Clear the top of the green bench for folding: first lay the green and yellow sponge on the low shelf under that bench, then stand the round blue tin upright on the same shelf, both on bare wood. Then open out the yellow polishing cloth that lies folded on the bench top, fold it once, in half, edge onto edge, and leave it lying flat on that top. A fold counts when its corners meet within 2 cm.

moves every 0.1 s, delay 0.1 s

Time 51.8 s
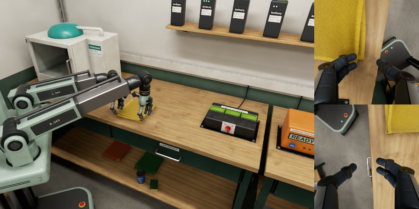C532 R481698525498600503545499589044t500469645i512530647m488530647e462641510 L435716568502600500459501409043t500531645i512470646m488470646e409658558

R492510525 L506496531
hold
hold
hold
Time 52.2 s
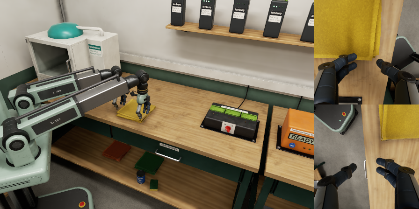C532 R479701533500600500545500589044t500469645i512530647m488530647e458644520 L437715578500600499455500411043t500531645i512470646m488470646e413656569

hold
L500508499
L500517498
L499525498501500500500
L499526498
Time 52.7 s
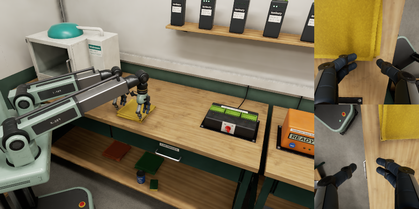C532 R479701534500600500545500589044t500469645i512530647m488530647e458645520 L437718578500600500455500411043t500531645i512470646m488470646e413660569

L499523499
L500517499t500497500i500503500m500503500
L501511501t500492498i500505499m500505499
L501505502t500496500i500504500m500504500
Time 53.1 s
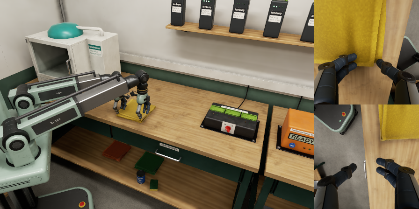C532 R479701533500600500545500589044t500469645i512530647m488530647e458644520 L436725578500600500455500411041t500529645i512471646m488471646e413665568

L502501503t500497501i500504501m500504501
L502500504t500494499i500505500m500505500
L502499504t500479492i500516495m500516495
L502499505t500468484i500525490m500526490
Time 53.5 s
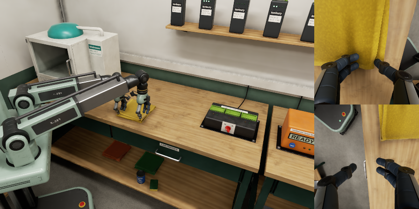C532 R479701533500600500545500589044t500469645i512530647m488530647e458644520 L437726579500600501455501411027t500522644i512477646m488477646e414665569

L502499504t500472486i500523491m500524491
L502499504t500483492i500517494m500517494
L502499504t500483492m500516494
L502499505t500482491i500517494m500517493
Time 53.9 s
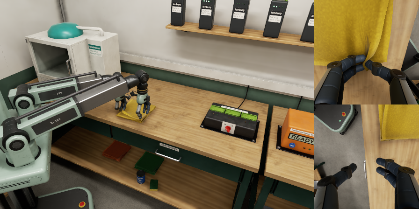C532 R479701533500600500545500589044t500469645i512530647m488530647e458644520 L438726580500600500455501411000t500505639i512490642m488490643e415665570

L502499505t500481489i500518492m500518492
L502499505t500480488i500519491m500519491
L502499504m500520491
L502499504i500519491
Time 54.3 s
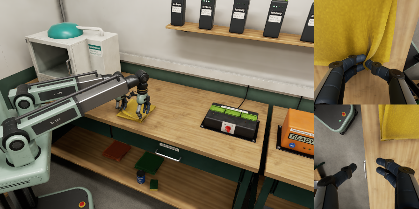C532 R479701533500600500545500589044t500469645i512530647m488530647e458644520 L438726582500600500455501411000t500505640i512490644m488490644e415665571

Lt500479487
L502498502i500520491m500520490
L504489502498500499500i500520490
R499499500 L509478503496500498500t500478487
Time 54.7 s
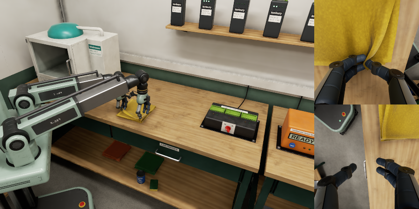C532 R479701533500600500545500589044t500469645i512530647m488530647e458644520 L439726583500600500455501411000t500505641i512491644m488491644e416665572

R495499502 L516466506493500497500
R489500504 L523459510491500497500
R479501508 L531458516489500496500t500478486i500521489m500521489
R470502512 L537461520489500496500
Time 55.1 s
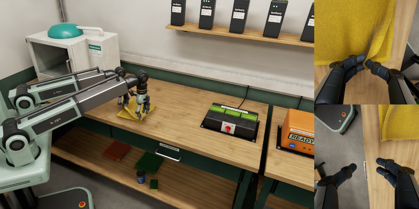C532 R477701534500600500545500589044t500469645i512530647m488530647e455645521 L444716585503600493455496411000t500505641i512491644m488491645e421656580

R463503518 L538466521489500496500
R459505523 L536472520489500496500
R458507528 L530478517489500495500
R456510533501500501500 L525484514488500495500
